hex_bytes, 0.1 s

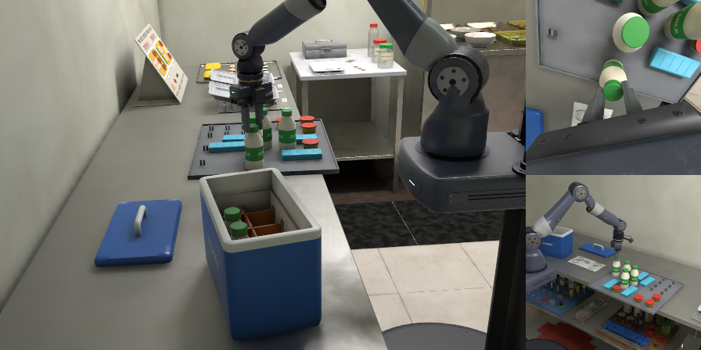R -47 497 1509, 0 100 0, 82 0 58, 30. Base. Camera 629, -2 39 92, 100 4 0

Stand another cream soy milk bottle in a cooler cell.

8018037F1800800800C55800800800
